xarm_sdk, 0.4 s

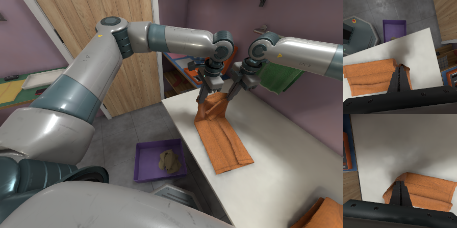R 655 -128 159, 10 6 -99, -84 -52 -12, 3. L 576 11 170, 9 6 -99, 85 52 11, 3. Base. Head 18 50. Camera 130 23 569, 61 20 -77, 31 -95 0
right.set_servo_cartesian([654.9, -128.4, 159.3, -173.3, -0.2, -58.3])
right.set_gripper_position(17)
left.set_servo_cartesian([576.1, 11.1, 170.2, 173.7, -0.1, 121.7])
left.set_gripper_position(18)
base.move(0.0, 0.0, 0.0)
head.move(17.9, 50.1)

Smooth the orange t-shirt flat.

right.set_servo_cartesian([611.8, -154.6, 169.8, -172.4, -0.1, -58.3])
right.set_gripper_position(29)
left.set_servo_cartesian([530.0, -16.8, 182.3, 172.7, -0.3, 121.7])
left.set_gripper_position(0)
